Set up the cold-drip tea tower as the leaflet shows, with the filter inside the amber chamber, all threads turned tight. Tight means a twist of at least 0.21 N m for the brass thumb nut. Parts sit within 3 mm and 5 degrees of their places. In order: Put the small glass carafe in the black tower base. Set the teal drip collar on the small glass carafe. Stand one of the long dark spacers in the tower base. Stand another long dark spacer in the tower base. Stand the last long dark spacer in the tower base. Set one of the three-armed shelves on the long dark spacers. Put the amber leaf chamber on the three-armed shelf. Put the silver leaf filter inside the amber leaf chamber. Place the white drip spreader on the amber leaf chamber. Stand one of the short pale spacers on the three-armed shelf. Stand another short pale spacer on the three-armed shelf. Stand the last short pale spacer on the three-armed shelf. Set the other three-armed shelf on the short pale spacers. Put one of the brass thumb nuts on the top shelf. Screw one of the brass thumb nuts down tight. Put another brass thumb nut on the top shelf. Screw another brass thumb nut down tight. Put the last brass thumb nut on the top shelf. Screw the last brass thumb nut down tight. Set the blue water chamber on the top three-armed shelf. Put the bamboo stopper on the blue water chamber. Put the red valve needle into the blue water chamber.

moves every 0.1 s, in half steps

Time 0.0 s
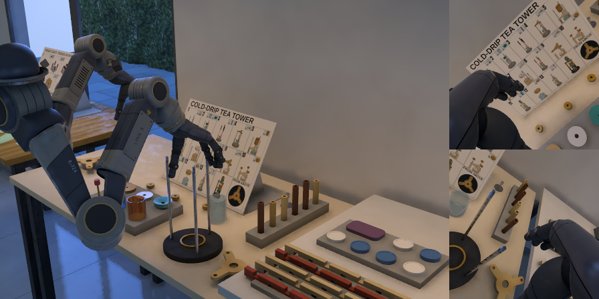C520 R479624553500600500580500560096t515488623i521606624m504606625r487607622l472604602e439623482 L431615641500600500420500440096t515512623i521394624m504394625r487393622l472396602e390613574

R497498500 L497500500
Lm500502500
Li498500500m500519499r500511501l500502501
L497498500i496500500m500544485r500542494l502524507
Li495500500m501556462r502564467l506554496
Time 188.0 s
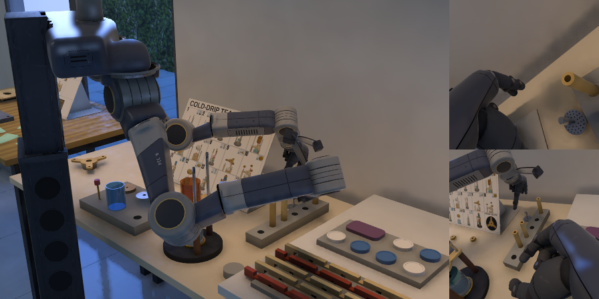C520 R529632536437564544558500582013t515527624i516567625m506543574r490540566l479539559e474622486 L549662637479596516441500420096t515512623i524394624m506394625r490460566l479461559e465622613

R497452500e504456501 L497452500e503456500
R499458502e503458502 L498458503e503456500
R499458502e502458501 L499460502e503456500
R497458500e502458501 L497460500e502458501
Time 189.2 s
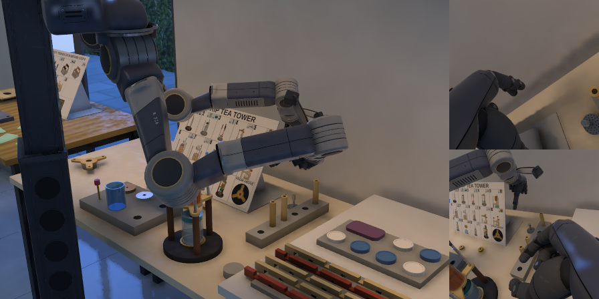C520 R529613536437564544558500582013t515527624i516567625m506543574r490540566l479539559e474602486 L549644637479596516441500420096t515512623i524394624m506394625r490460566l479461559e465602613

hold
R496498502
hold
hold
L495522497496506495500t500488501i500507501m500507500
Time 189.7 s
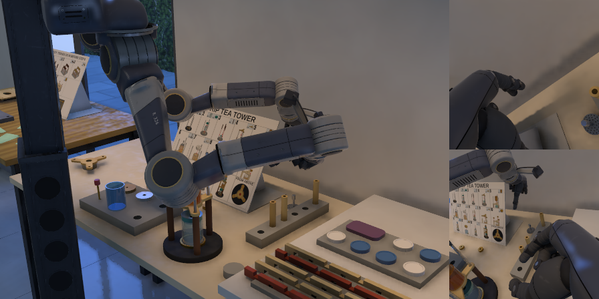C520 R529613536437564544558500582013t515527624i516567625m506543574r490540566l479539559e474602486 L550644637479597515440500420096t515512623i524394624m506394625r490460566l479461559e465602613

L495546494491514489500t500483501i500512501m500513500
L490560493488520486500t500484501i500513501m500513500
L492564494486524482500t500487500i500512500m500513500
L492566494484524481500t500486500i500512500m500512500
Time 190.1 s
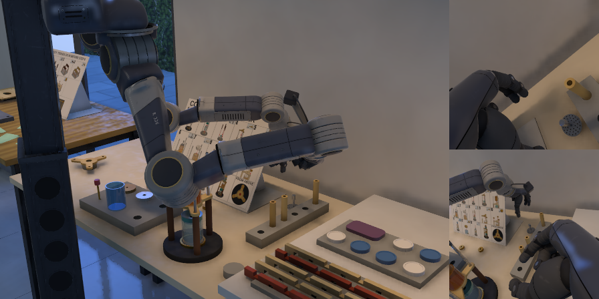C520 R529613536437564544558500582013t515527624i516567625m506543574r490540566l479539559e474602486 L549658635492599508428500430068t515493624i524410626m506410625r490460566l479461559e456611615

L492566494484524484500t500487500i500511500m500512500
L495562494487518488500t500488500i500512500m500512500
L497554498491512491500t500490500i500512500m500512500
L498532499495506497500t500497500i500508500m500508500
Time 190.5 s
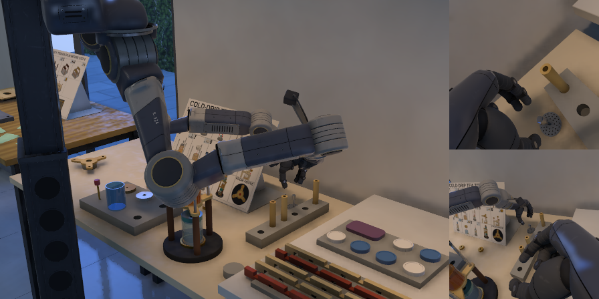C520 R529613536437564544558500582013t515527624i516567625m506543574r490540566l479539559e474602486 L549671633500600501420500440038t515478624i524425626m506426625r490460566l479461559e448617619

L497510500t500498500i500502500m500502500r500500499
Li500503500m500502500r500501500
Li500502500m500501500
Lt500495499i500505499m500504499r500500499l500500499
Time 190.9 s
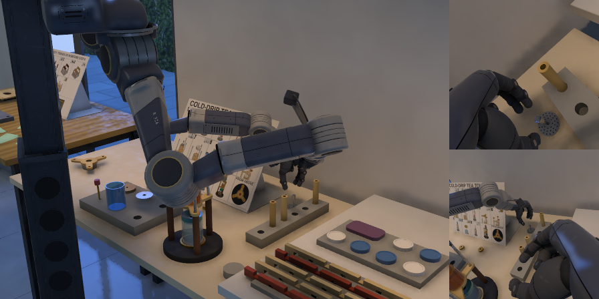C520 R529613536437564544558500582013t515527624i516567625m506543574r490540566l479539559e474602486 L549671633500600500420500440035t515478624i524429626m506428625r490460566l479461559e448617619

Lt500499500i500501500m500501500r500499500l500500501
L502506504t500495500i500503500m500502500r500499499l500500499
L510520510t500501500i500499500m500499500r500500501l500500501
L511530513t500495499i500503499m500502499r500500499l500500499
